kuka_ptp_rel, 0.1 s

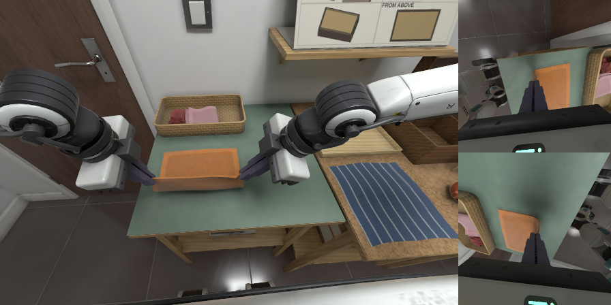R joints 117 47 -120 132 -92 43 -6, 382 -69 903, 20 43 -88, -98 5 -20, 2. L joints 119 51 -117 131 -89 68 -12, 386 172 905, 20 -8 -98, 98 1 20, 3. Torso joints 310. Base. Head -5 50. Camera 146 -7 1274, 64 -6 -77, -9 -100 0

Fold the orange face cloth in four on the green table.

R: PTP_REL {A1 -1.83, A2 -1.70, A3 0.31, A4 -5.10, A5 2.42, A6 -0.37, A7 -4.41}
R: GRIP(0.0)
L: PTP_REL {A1 -1.45, A2 -1.60, A3 -0.33, A4 -4.39, A5 0.22, A6 -0.95, A7 -2.82}
L: GRIP(0.4)
